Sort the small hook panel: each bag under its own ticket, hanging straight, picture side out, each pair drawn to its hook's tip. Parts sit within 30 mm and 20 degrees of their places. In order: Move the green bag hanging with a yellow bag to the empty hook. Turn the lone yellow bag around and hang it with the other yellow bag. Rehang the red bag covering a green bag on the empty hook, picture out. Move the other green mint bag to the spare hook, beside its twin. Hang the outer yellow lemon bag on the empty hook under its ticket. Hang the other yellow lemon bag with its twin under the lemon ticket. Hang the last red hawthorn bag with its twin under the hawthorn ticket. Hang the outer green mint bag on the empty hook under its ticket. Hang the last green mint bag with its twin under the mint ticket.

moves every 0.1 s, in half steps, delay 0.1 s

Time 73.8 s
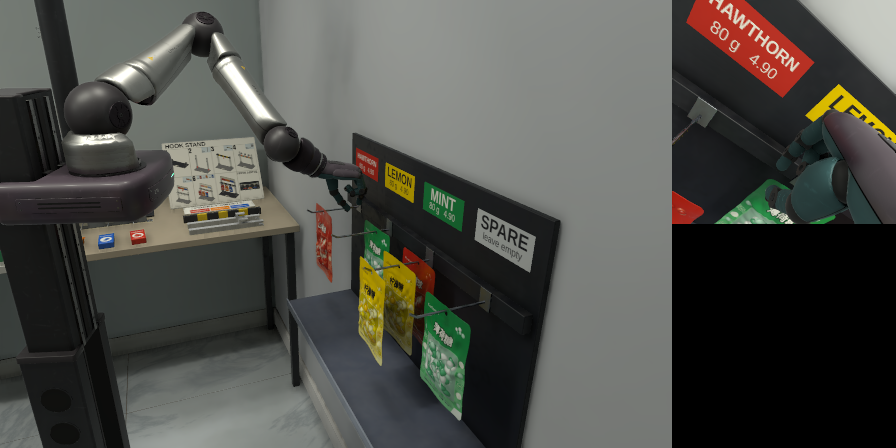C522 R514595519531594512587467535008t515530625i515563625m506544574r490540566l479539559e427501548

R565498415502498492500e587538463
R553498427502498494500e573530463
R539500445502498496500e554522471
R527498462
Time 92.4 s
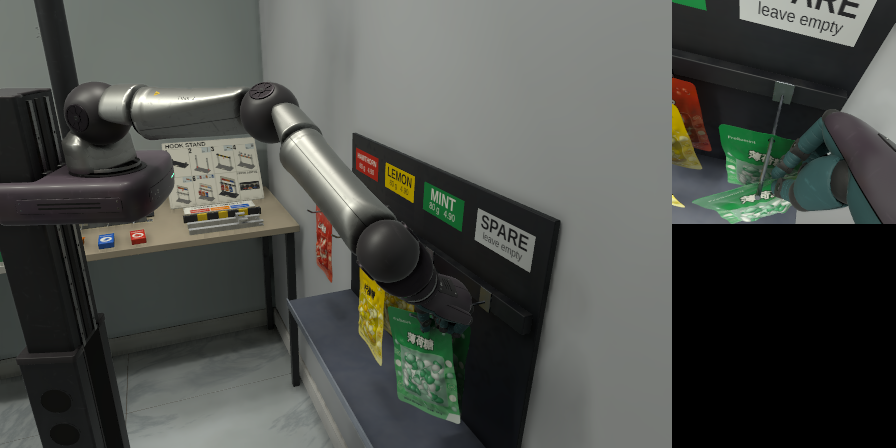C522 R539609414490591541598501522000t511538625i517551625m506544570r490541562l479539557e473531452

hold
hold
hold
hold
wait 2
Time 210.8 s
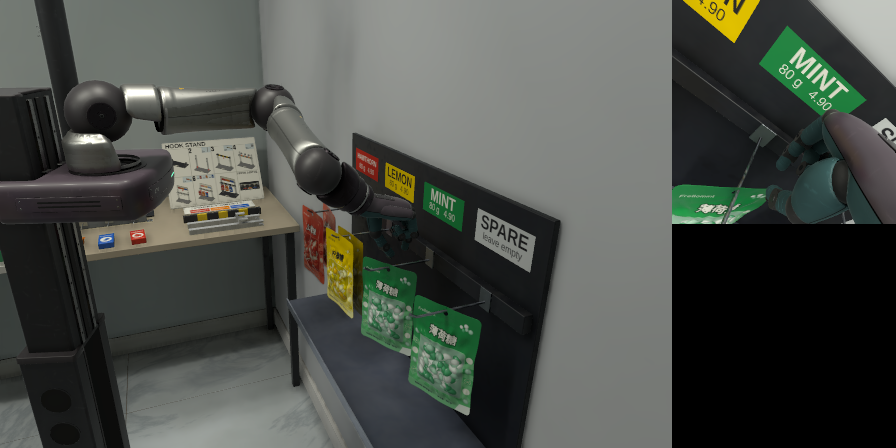C522 R531596458525596509587474542008t515530624i516563625m506544574r490540566l479539560e466539519

R520516482490462498500
R520520482490462496500
R516526484492466496500
R510538490496476498500
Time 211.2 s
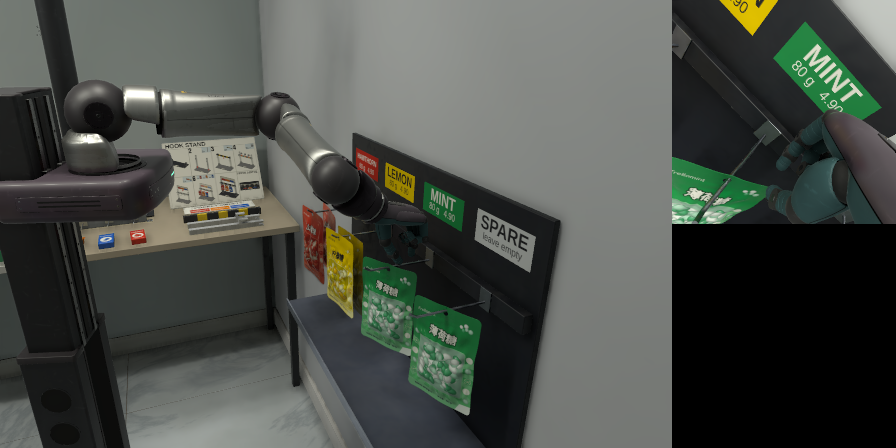C522 R534599455524597509578475558008t515530624i516563625m506544574r490540566l479539560e469542512

R502550492498488498500t500504500i500496500e506532478
R492546492e502534486
R484532486500502500500t500504500
R482514486502506500500i500498499m500500499r500500499l500500499
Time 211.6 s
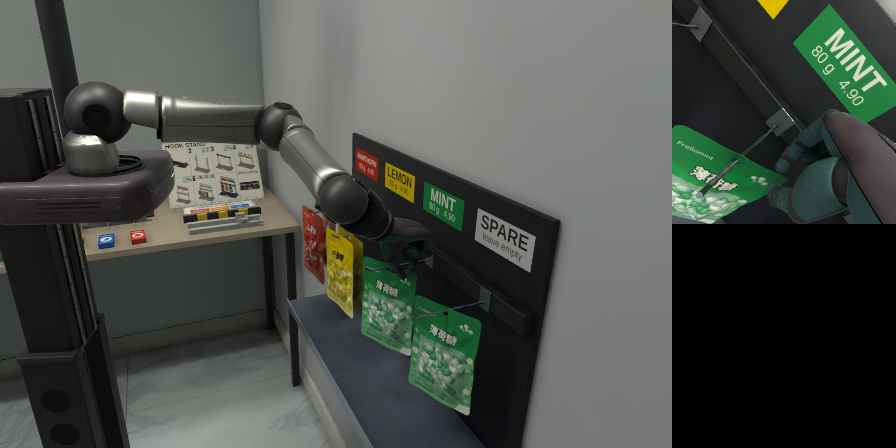C522 R535606454524597510573476564003t515533624i516559625m506544574r490540566l479539560e470546508

R482506486502508500500i500500501m501500500r499500500l500501500
R484502490502508500500t500501500i500498500m500500499r500500499l500500499
R486500492502508500500t500502500m500500498r500500498l500500499
R486498494502508502500t500500501i500501500m499500500r500500501l500500501
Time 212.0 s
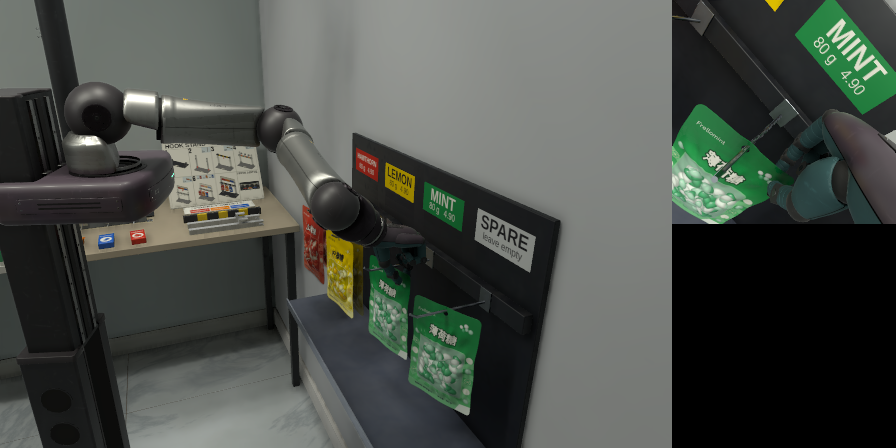C522 R532607452524597510575475561001t515535624i516558625m506544574r490540565l479539559e470548507

R488498494502508502500t500499500i500502500m500500501l500500501
R488498494502508502500t500499500
R488498494502508500500
hold
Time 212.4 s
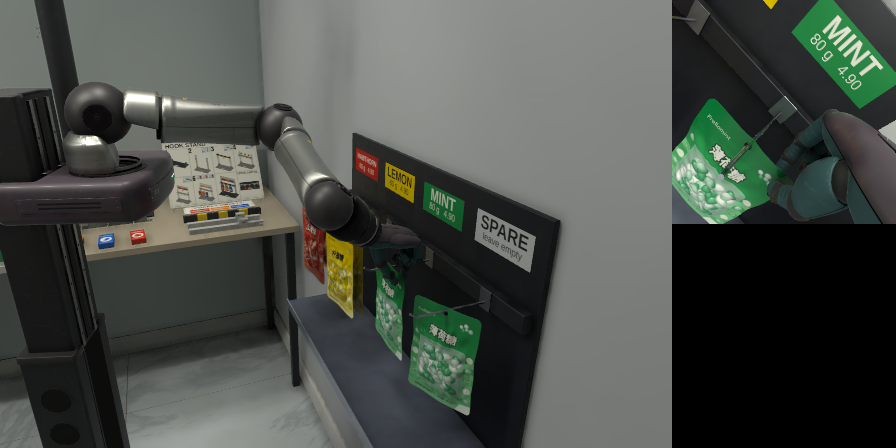C522 R530607451524597510578475557002t515535624i516559625m506544574r490540566l478539560e470547508

R494494496
R496490498
R498484498500502500500t500496500i499505500
R498472500
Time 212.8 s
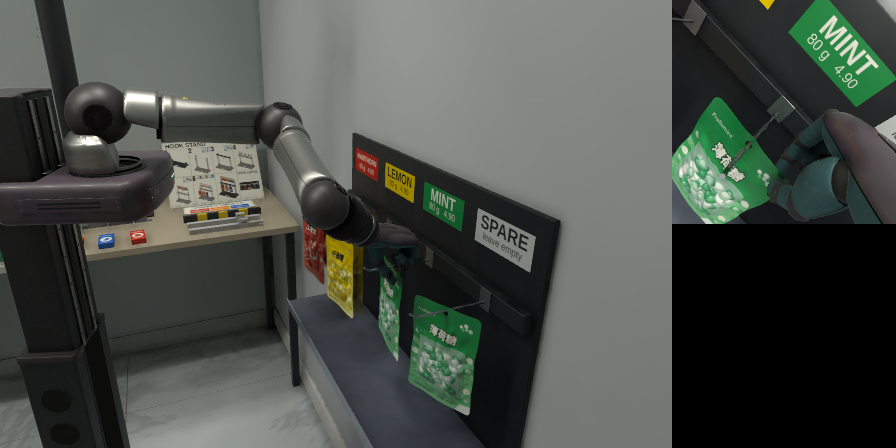C522 R530606451524597510579475556002t515534624i516559625m506544574r490540566l478539560e470547509

R496460504502506500500
R494456514504514502500
R492458522506524504500e483474544
R490464528508530504500
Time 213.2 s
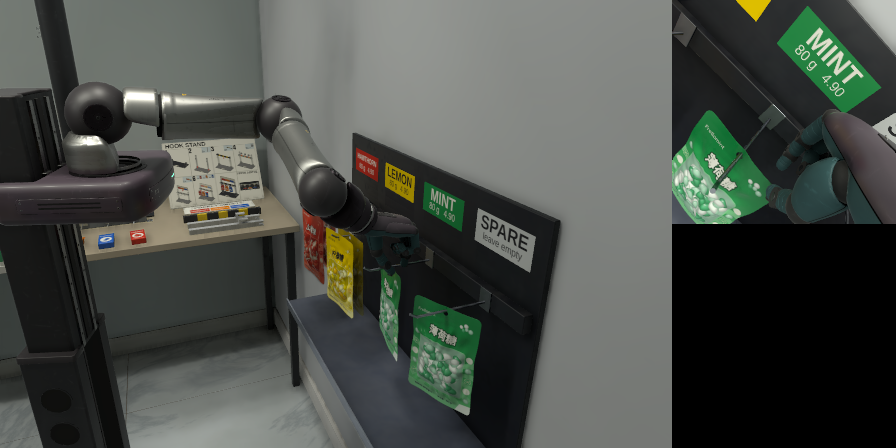C522 R529600453524597510583475550008t515531624i515563625m506544574r490540566l478539560e469542512

R490468528508530502500
R492476522506524502500
R494482516504518502500
R496490508
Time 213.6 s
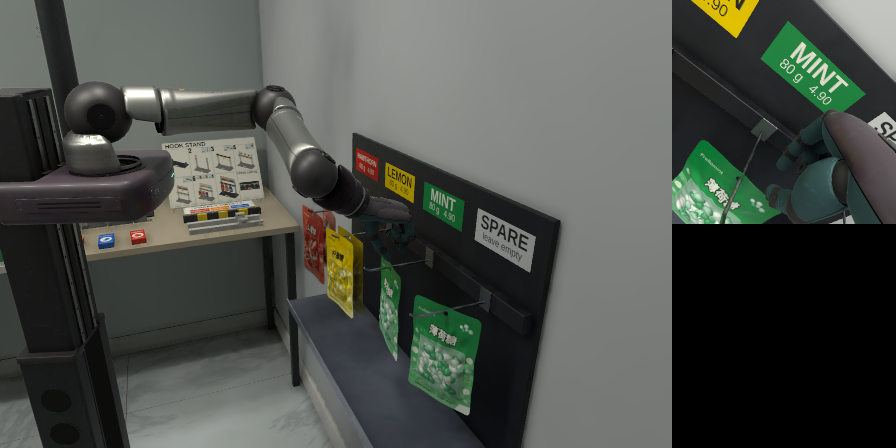C522 R528596457524597510589474537008t515531624i515563625m506544574r490540566l478539560e465538520

hold
hold
hold
hold
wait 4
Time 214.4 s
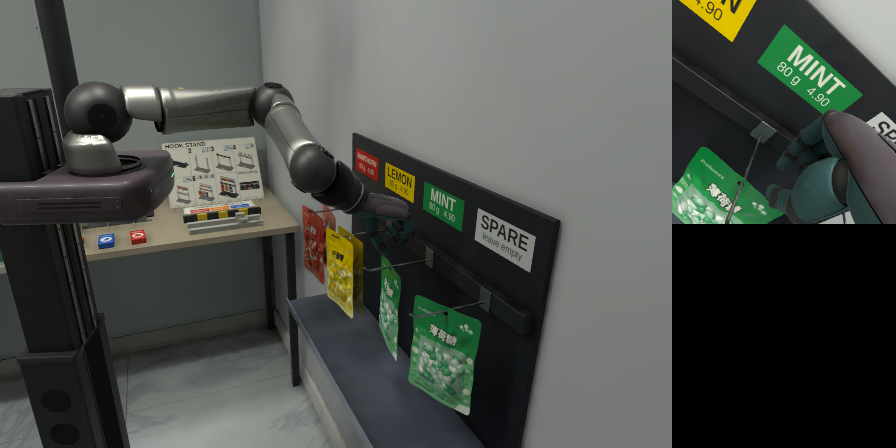C522 R528595457524597509590474535008t515531624i515563625m506544574r490540566l478539560e465537521

R502498490
R508498478500500498500
R517498460502500496500
R525500444502498494500
R535500423502498492500e535510425
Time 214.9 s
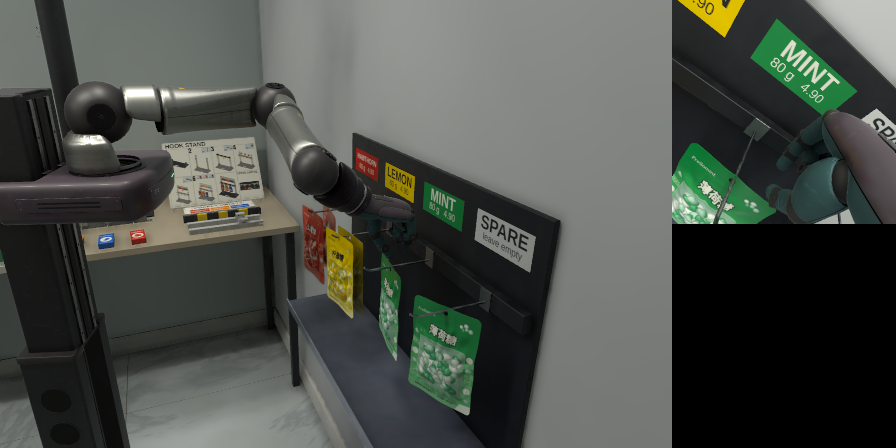C522 R530595454525596510590473535008t515531624i515563625m506544574r490540566l478539560e466537519

R541500407502498492500e539516405
R546498393502498490500e538516391
R550498387504498490500e536510377
R550498387504498490500e528512380
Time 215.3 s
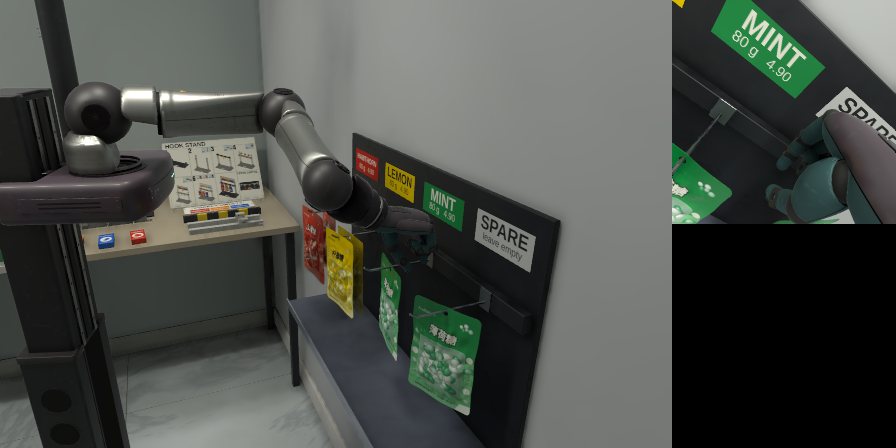C522 R538595437529595511588468536008t515531624i515563625m506544574r490540566l478539560e474539500

R548500393502498490500
R541498407502498492500
R535498423502498492500
R525498446
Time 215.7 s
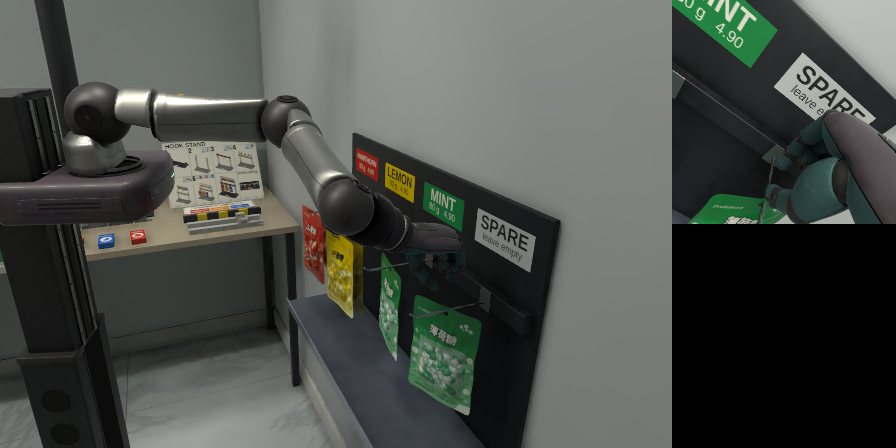C522 R545595423533594513586465536008t515531624i515563625m506544574r490540566l478539560e476541486

R517498462
hold
R502498490
hold
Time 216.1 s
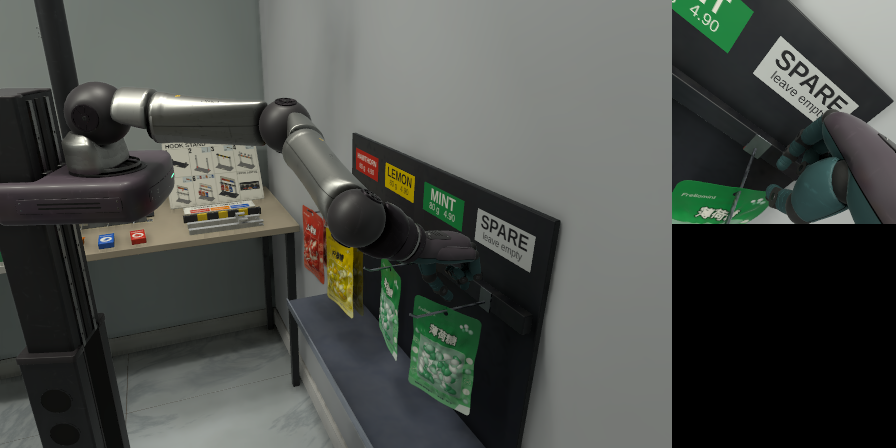C522 R549595417534593514585463536008t515531624i515563625m506544574r490540566l478539560e477541476

hold
R498498500500500498500
hold
hold
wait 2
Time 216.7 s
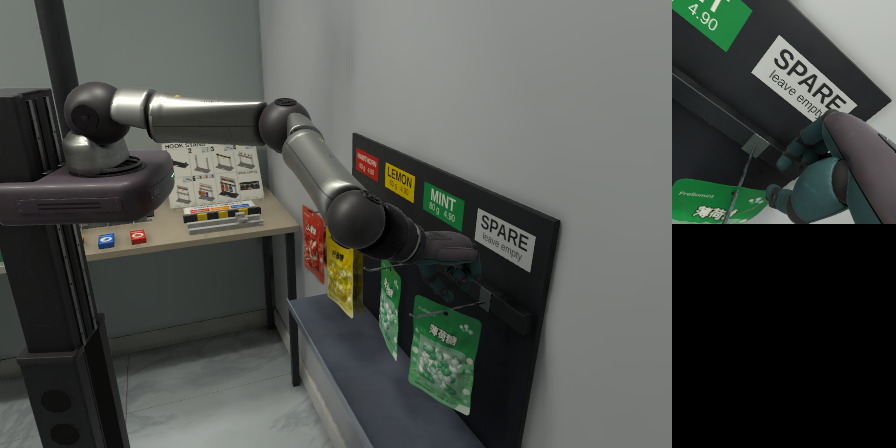C522 R549595417535593514585462536008t515531624i515563625m506544574r490540566l478539560e477541476

R498498502
R498498504
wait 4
R498500500498498502500
R498502500496496504500
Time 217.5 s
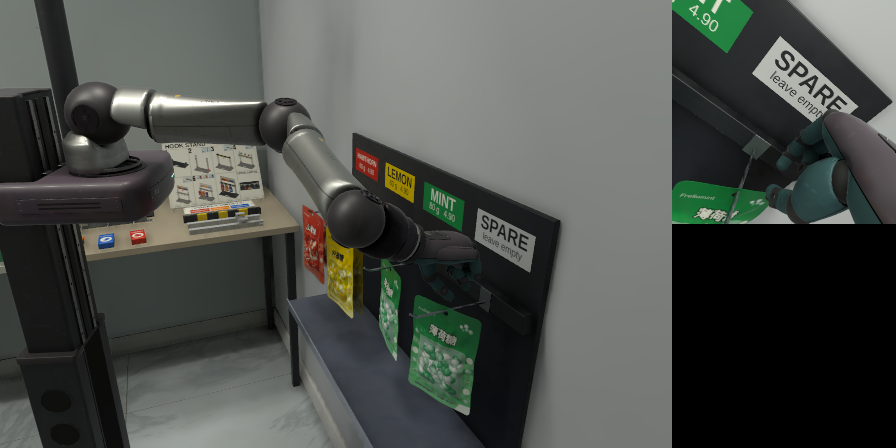C522 R549595417535593514585462536008t515531624i515563625m506544574r490540566l478539560e477541476

R500506500494490510500
R502510502490486514500
R506516502488480518500
R508520504486476522500
